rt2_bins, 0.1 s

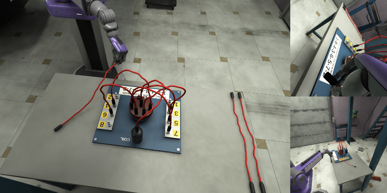R 456 420 149, 32 -27 -91, 36 92 -15, 8, tips 16 36 122, 23 61 123, 6 57 123, -8 28 65, -16 31 56. Base. Camera 1147 644 823, -57 -5 -82, -12 99 2

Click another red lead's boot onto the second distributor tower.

0 120 138 132 127 115 124 255 128 130 126 128 127 127 128 127 127 128 128 128 128 128 128 128 128 128
